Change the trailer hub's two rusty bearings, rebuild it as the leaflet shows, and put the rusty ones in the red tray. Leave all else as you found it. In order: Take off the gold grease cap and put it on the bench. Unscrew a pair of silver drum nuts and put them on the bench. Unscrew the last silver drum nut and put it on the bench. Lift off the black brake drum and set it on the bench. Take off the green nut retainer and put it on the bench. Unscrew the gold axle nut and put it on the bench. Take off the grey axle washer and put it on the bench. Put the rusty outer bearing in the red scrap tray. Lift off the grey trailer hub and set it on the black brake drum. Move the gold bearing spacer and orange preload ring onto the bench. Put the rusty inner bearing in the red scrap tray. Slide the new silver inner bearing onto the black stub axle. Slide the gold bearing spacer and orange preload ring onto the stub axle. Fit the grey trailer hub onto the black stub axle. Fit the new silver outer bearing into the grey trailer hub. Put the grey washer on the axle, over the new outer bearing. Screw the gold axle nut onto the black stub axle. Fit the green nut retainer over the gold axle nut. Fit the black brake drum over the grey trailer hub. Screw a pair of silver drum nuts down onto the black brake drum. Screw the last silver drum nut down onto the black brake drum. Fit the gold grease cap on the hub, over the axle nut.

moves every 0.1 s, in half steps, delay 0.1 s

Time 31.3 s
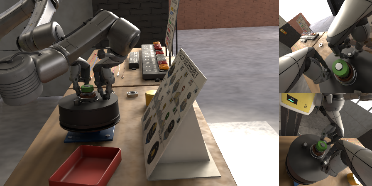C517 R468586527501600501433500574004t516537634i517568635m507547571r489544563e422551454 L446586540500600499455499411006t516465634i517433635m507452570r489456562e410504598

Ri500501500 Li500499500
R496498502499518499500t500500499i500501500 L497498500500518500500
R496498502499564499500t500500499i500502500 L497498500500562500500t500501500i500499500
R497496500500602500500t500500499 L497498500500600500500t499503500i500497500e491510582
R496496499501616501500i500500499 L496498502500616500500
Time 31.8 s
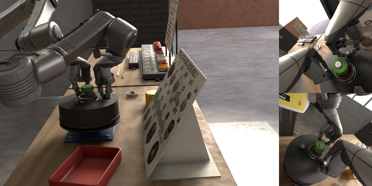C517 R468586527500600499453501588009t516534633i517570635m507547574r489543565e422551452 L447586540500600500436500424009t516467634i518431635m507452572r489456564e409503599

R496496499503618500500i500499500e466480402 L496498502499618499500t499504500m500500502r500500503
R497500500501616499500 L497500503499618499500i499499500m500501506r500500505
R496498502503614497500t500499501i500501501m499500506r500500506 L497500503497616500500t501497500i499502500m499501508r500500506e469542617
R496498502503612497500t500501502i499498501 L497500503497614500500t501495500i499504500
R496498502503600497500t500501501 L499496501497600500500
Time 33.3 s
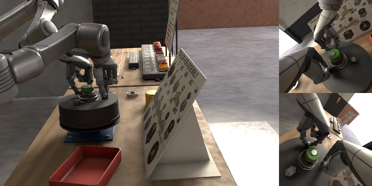C517 R468586527501600499509501600005t516537634i517568635m507547573r489543565e415545432 L446586540500600499404499471004t516464633i518434635m507453574r489457566e405508621

R499498501499380501500t501516495i502484495m500500497r500501497 L499496499503382500500t502484495m500500497r500499497
R496498502499388501500t501512496i502488496 L497496500503388500500t501487496i501511496r500500498e516490393
R494498503499426501500t500504499i501496499m500500501r500500501 L496496499503426500500t500495499i500504499m500500501r500501501
R496498502499468501500t500499500i500501500m500500502 L496496499503468500500t500499500i500499500m500500502r500501502
R496498502497492500500 Lt500501500
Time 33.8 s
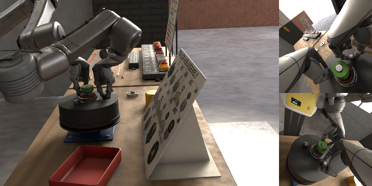C517 R468586527500600502431499573005t516536634i517568635m507547571r489544563e422550456 L446586540500600499458499409006t516465634i517433635m507453572r489456563e409503596

R496498502497506500500t500499500i500501500 L497498500501506501500i500499500
R496498502497546500500i500501500 L499500501501544501500t500501500
R497498500497588500500t500498500i500503500e479498403 L499500501500588500500t499503500i500498500
R497498497500614500500i500502500 L497498500499614499500t499504500i500497500
R496496499501618499500i500501500m500500501r500500501 L494498500499618499500
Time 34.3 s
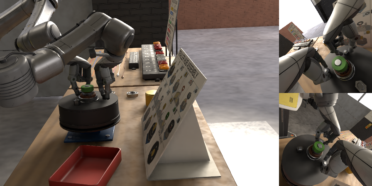C517 R468586527500600499464501593010t516533634i517571635m507547572r489544564e421550448 L447586540500600500426500432010t516468634i517431635m507453573r489457564e409504601

R496500499501616499500t500497500m500499503r500499504e464468413 L496500502499616499500m500500502r500500502e476538618
R497498500504614498500t500501500i499500500m500500508r500499508 L497498503497616500500t500499500i499501500m500500507r500500507
R496498502504612498500t501504500i500497500m500500507 L497498503497612500500t501495500i499504500
R496496502503608497500r500500504 L497498503497608500500e466538594
R499498501503578497500t501504500i500496500 L499498501497578500500i500505500
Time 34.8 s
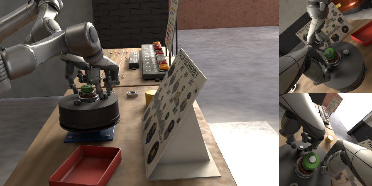C517 R468586527499600499560501580008t516534634i517570635m507547579r489543571e413541429 L446586540500600501403499526010t516467634i516430636m507453579r489457571e403512629

R499496501503538497500i499499500 L499496501496538499500i500502499
Rt500505499i500496499r500500499 Lt500494498i501509497m500500499r500500499
Rt501512496i502490497m500500497r500500497 L499498499t501487496i502515495m500500496r500500497
Rt502518493i503483494 Lt501488496i502513496
Rt501518494m500500496r500500497 Lt501488497m500500497r500500497
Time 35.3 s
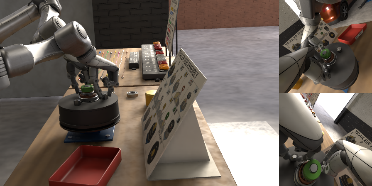C517 R468586527500600500579500562005t516535634i517568635m507547579r489543570e412539429 L446586540500600500413500550006t516465634i517433635m507452578r489457569e399515637

R497498500500488500500t501518494i502484495m500500497r500500497 L497498500500488500500t501488497i502511497m500500497r500500497
R497498500500450500500t501514496i502488497m500500497r500500497 L497498500501450501500t501488497m500500497r500500497
R497498500500414500500t500507499i500495499m500500497r500500497 L497498500501414501500t501488496m500500497r500500497e529476431
R499498499500396500500t500508498i501494498m500500497r500501497 L499498499501396499500t501488496i502513496m500500497r500499497
R499498499500394500500t500510497i501490497m500500497r500501497 L499498499501392499500t501485495i502516495m500500497r500499497
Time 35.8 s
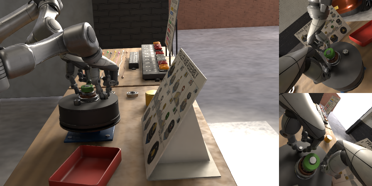C517 R468586527500600500548500588005t516536634i517567635m507547574r489544565e412540428 L446586540499600499401499512005t516464634i517433635m507452573r489457565e402513631

R499498501500390500500t500512496i502487496m500500497r500501497 L499498499503390500500t501484494i502517494m500500497r500499497e531464383
R499498501500386500500t500513495i502486495m500500497r500501497 L497498500503386500500t501484494m500500497
R499498501500382503500t501515495i503484495m500500497 L497498500503382500500t501483494m500499497r500499498e520476381
R497498503499384501500t501514495i503486495r500501499 L497498500503384500500t501486496i502513496r500499499
R494496503499418501500t500505499i501494499m500500501 L496496502503418500500t501494499i501506499m500500501e508490422
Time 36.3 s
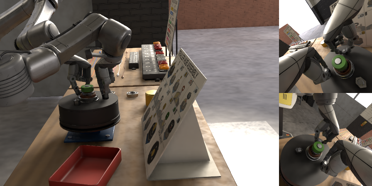C517 R468586527500600501452499588004t516537634i517567635m507547569r489545561e420548445 L447586540500600498436499423005t516464633i517434635m507452568r489455561e408505605

R494496503496462502500t500499500i499500500r500499501 L496498502503462500500t500501500i500499500r500501501e500490456
R494498500496490502500i499501500 L494498500501490501500e495488476
R494498500497500500500t500500499i500501500 L494498500501500501500i500499500e494488486
R497498500497536500500t500500499i500502500 L497498500500536500500t500501500e492492517
R499498499499582499500t500499500i500503500 L500498500500582500500t500502500i500499500
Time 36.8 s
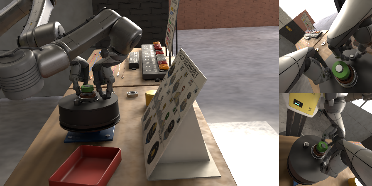C517 R468586527500600500432500573008t516534634i517568635m507547570r489544562e422548457 L446586540500600500457500410008t516466634i517431635m507452570r489456562e408501593

R497498497500610500500t500498500e470490383 L496498502500612500500t500503500i500497499e497528605
R496496499501618499500 L496498502500618500500t500503500i500498500m500500501r500500501
R497498500501616499500 L497500503499616499500i500498500m500500502r500501504
R496498502504612498500i500501500m500500503r500500503 L497500503497612500500i500498501m500501506r500501506e478542619
R496498502504610498500t500503501i499498501m499500510r500499510 L496498502497610500500t500497500i499502500m499501510r500501508
